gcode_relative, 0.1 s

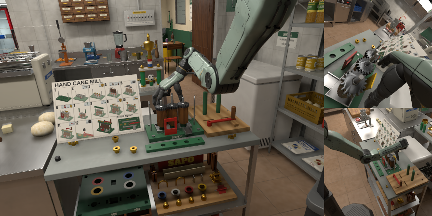R 641 -197 102, 4 -2 -100, 48 88 1, 115, tips 19 -13 148, 31 124 149, 8 125 150, -13 48 80. Camera -122 492 515, 71 -59 -39, -66 -75 -5

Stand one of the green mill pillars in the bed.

G91 G1 X-2.2 Y-6.3 Z3.5 A0.0 B0.0 C-1.5 S98.8
M100 (thumb) 0.0 3.8 0.2
M100 (index) 0.0 -4.0 0.2
M100 (middle) 0.0 -4.3 0.0
